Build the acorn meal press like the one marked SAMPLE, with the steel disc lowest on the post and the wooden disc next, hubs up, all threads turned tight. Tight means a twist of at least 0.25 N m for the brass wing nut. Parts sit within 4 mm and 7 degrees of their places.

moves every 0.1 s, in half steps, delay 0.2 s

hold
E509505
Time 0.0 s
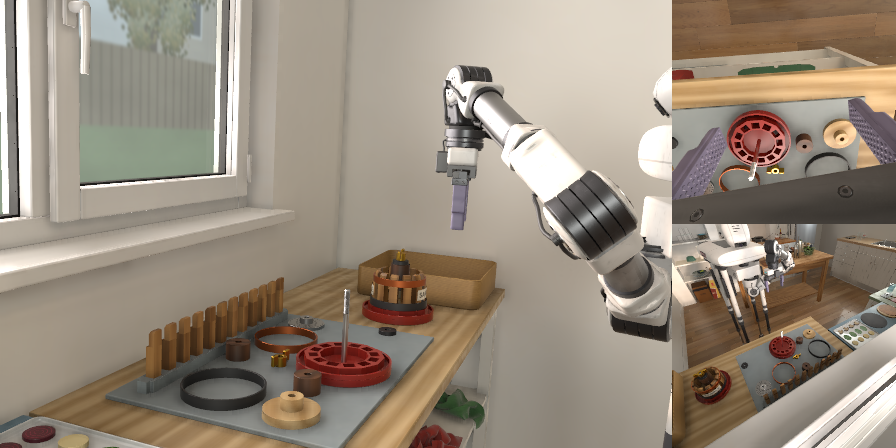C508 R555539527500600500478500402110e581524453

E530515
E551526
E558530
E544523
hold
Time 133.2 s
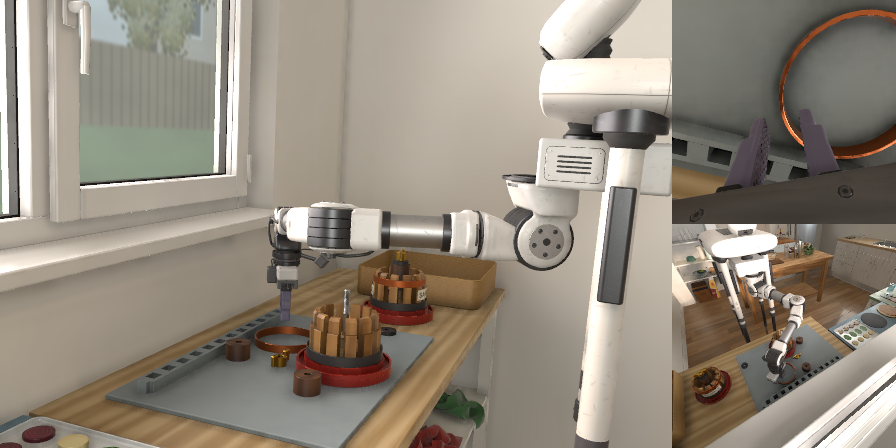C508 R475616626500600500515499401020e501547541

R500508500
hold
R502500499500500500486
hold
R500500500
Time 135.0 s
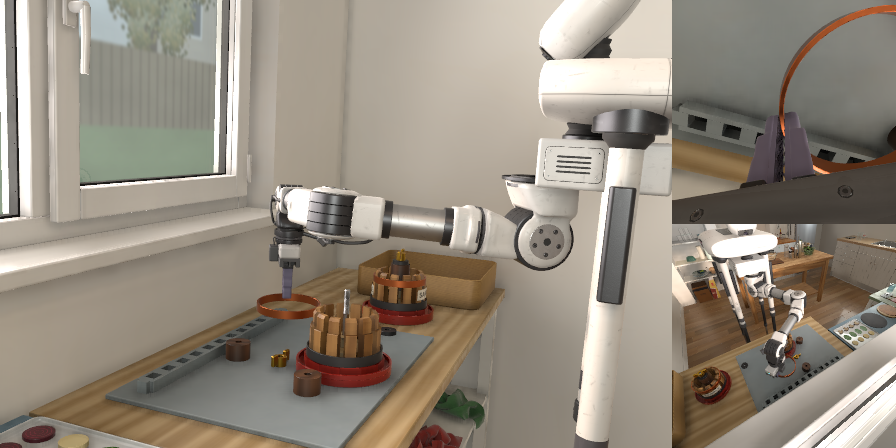C508 R477594623500600501515501401004e502533535

R571440415
R576448409497502497500
R577454408
R576462409
R566498422
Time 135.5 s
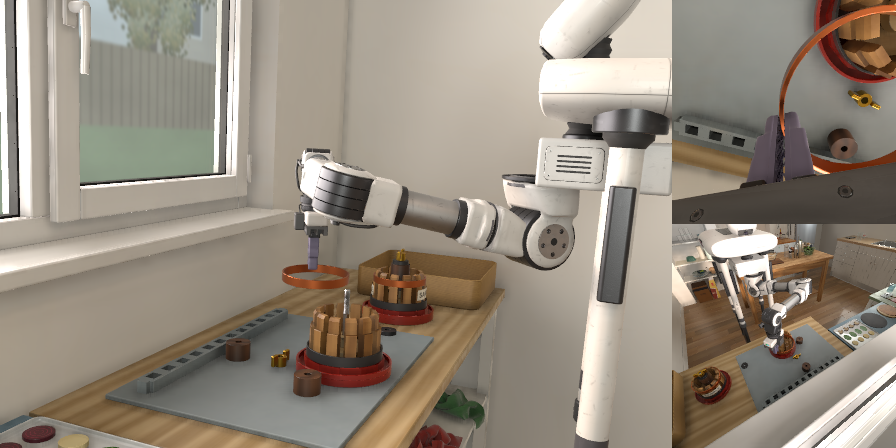C508 R495576602500600500514500401004e507524511

R550536441
R528556467
R510552487
R502532499
hold
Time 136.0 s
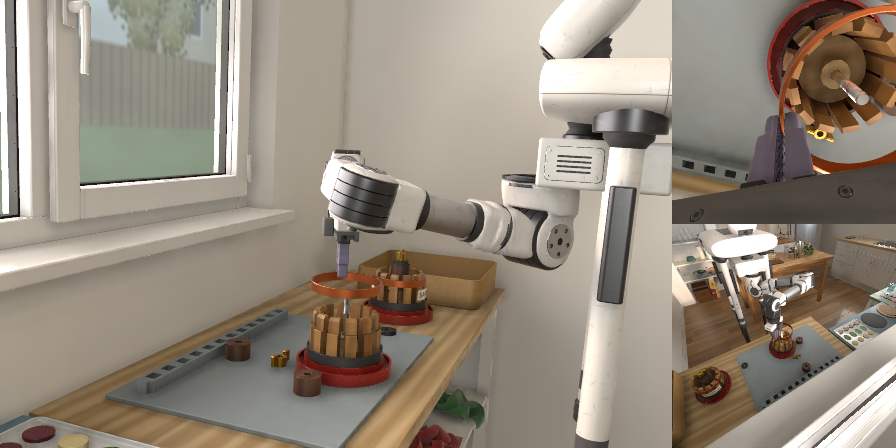C508 R508581587501600500514500401004e512528498

hold
hold
R499496496512498502500
R500494494523498504500
R501502493523500504500
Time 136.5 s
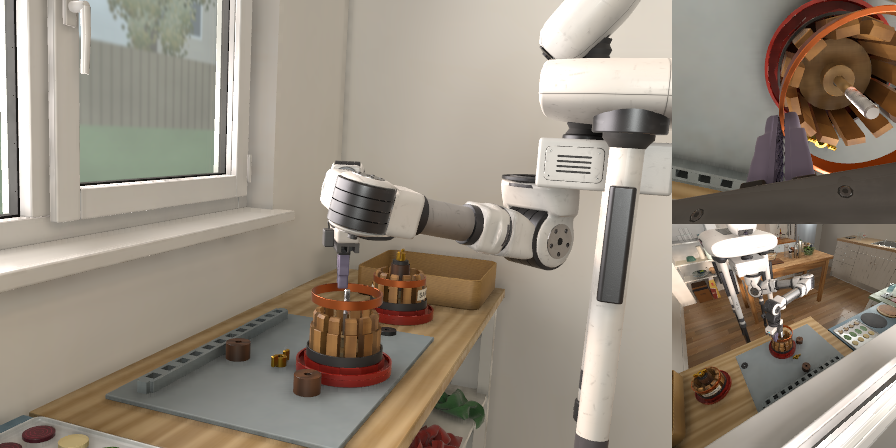C508 R508584588501600501514501401004e512530496

R501512497516500502500
R500520500507500501500
R500524500
R500524500
R500522500
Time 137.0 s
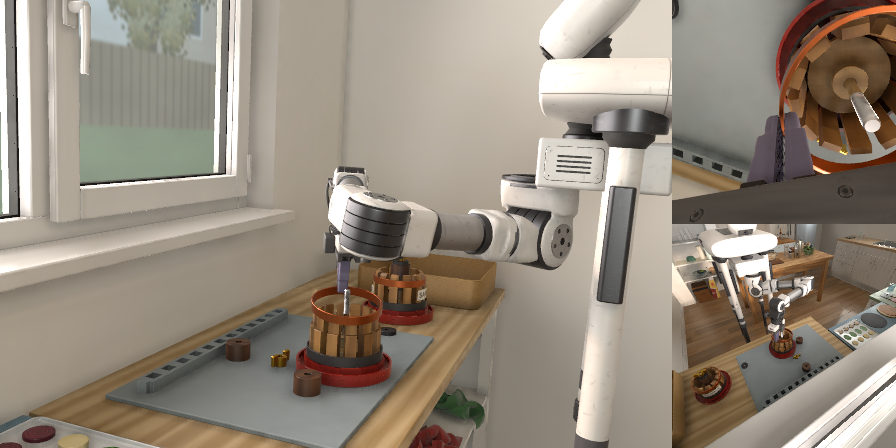C508 R508586587498599517515517403004e516536488

R500512500
hold
hold
R502500499500500500512
hold
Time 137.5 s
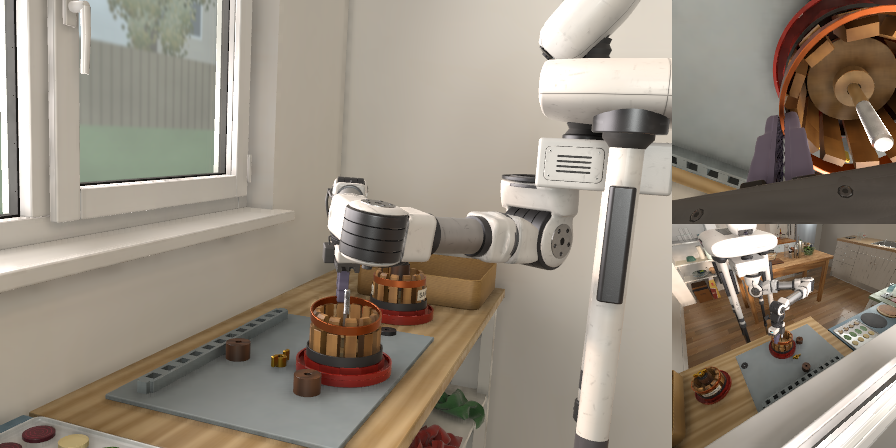C508 R508590587498599516515517402004e516538488

hold
hold
hold
hold
hold
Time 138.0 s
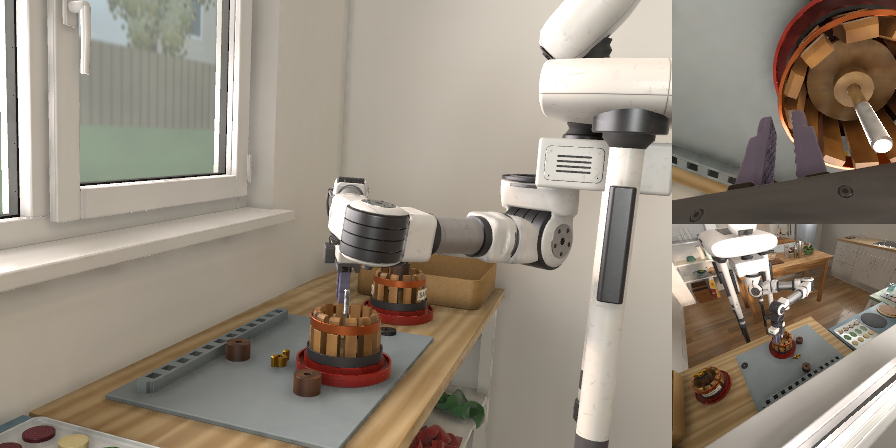C508 R508590587498599517515517402016e516538488

hold
R500476500
R499450498500500500504
R496424489500498500500
R490416470497494499520
R478448435493486499500
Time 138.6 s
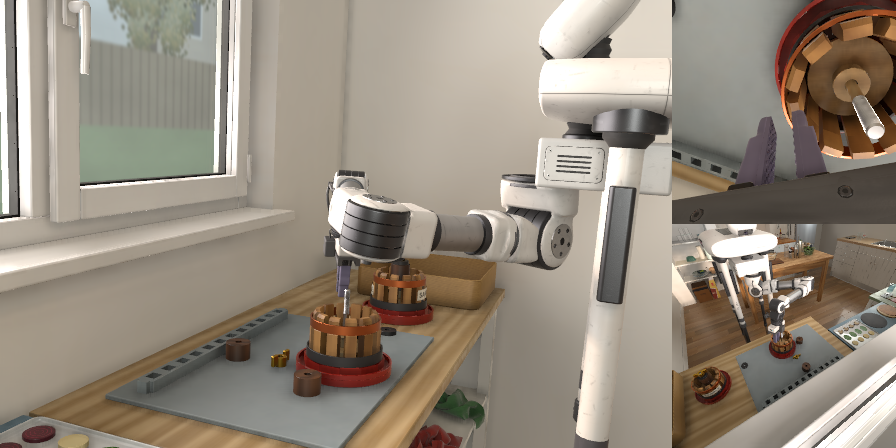C508 R508583586498599516515517402016e517533487

R467494403490480497524
R463520388488476496500
R464526383488476496517
R465530387488476496500
R465536391488476496510
